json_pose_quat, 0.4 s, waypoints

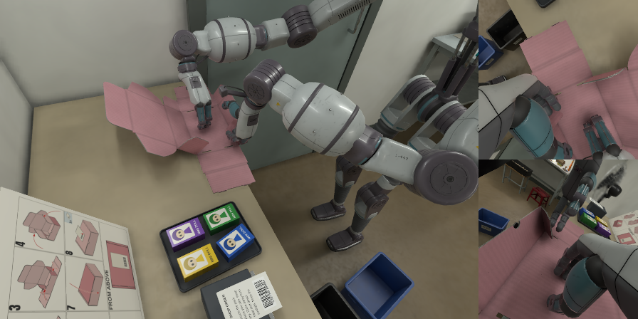R 763 -199 823, 0 1 -100, -9 100 1, 40, tips 22 28 153, 30 88 154, 6 89 154. L 691 -91 893, 19 -83 -52, 11 -51 85, 70, tips 21 -13 153, 30 -103 155, 5 -103 154. Base. Camera 892 565 1474, -24 -62 -75, -96 28 7
{"right": {"position": [0.763, -0.199, 0.823], "rotation": [0.001, -0.044, 0.999, 0.003], "gripper": 0.040, "thumb": [0.022, 0.028, 0.153], "index": [0.030, 0.088, 0.154], "middle": [0.006, 0.089, 0.154]}, "left": {"position": [0.691, -0.091, 0.893], "rotation": [0.485, 0.868, 0.096, 0.055], "gripper": 0.070, "thumb": [0.021, -0.013, 0.153], "index": [0.030, -0.103, 0.155], "middle": [0.005, -0.103, 0.154]}, "base": [0.000, 0.000, 0.000]}

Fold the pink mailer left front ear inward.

{"right": {"position": [0.762, -0.199, 0.815], "rotation": [0.000, -0.043, 0.999, 0.009], "gripper": 0.042, "thumb": [0.022, 0.027, 0.153]}, "left": {"position": [0.684, -0.115, 0.880], "rotation": [0.484, 0.868, 0.096, 0.057], "index": [0.030, -0.103, 0.154], "middle": [0.006, -0.103, 0.155]}, "base": [0.001, 0.000, 0.000]}
